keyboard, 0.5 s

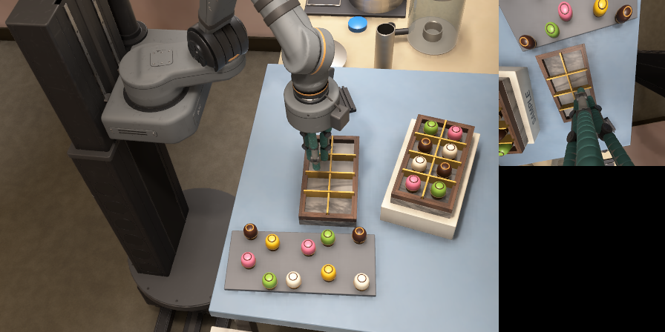R 19 1004 764, 2 100 0, -93 2 -37, 17. Base. Camera 1947, -10 80 60, 99 12 0

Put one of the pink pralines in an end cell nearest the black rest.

> a12 r9 s58 i1 e13 l15 z21
